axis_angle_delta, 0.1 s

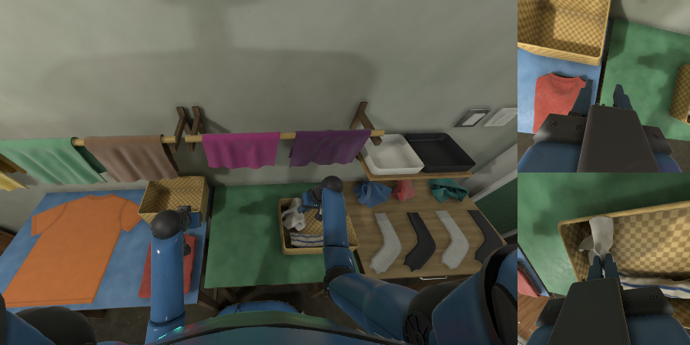R 518 -219 881, 8 32 -94, 2 -95 -32, 9. L 441 219 1007, 49 0 -87, 0 -100 0, 40. Base. Head -3 52. Camera 106 -4 1684, 62 -3 -78, -5 -100 0

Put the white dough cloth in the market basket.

right position: 0.1 -1.6 -1.6; rotation: 0.95 0.27 0.16 3.2; gripper: 0.5
left position: 0.0 0.0 0.0
base: 0.0 0.0 0.0
